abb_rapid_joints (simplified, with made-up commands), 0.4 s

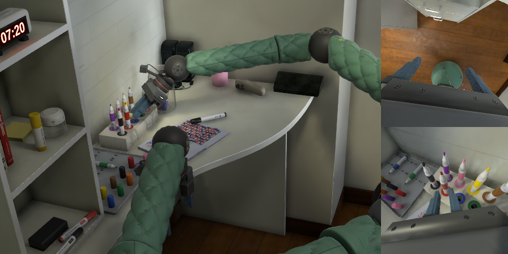R joints 94 48 -98 81 107 -37 -22, 1021 -279 851, 56 52 -65, 71 -70 5, 21. L joints 88 53 -80 126 94 -98 74, 613 187 865, 0 0 -100, 0 -100 0, 110. Torso joints 462. Base. Camera 8 1191 1768, 42 -77 -49, -89 -45 -7
T_ROB_R: MoveAbsJ [93.9,48.5,-98.0,81.2,106.8,-36.6,-21.6], v10, fine, tool0;
T_ROB_R: g_MoveTo 21.0;
T_ROB_L: MoveAbsJ [88.4,52.6,-79.7,126.0,94.1,-97.8,73.5], v10, fine, tool0;
T_ROB_L: g_MoveTo 110.0;
Set_torso [462.4];
Set_base [0.0,0.0,0.0];

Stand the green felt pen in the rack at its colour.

T_ROB_R: MoveAbsJ [98.6,49.7,-102.3,90.0,91.4,-37.7,-33.3], v150, fine, tool0;
T_ROB_L: MoveAbsJ [88.4,52.6,-79.7,125.8,94.2,-97.9,73.5], v10, fine, tool0;
Set_torso [461.1];
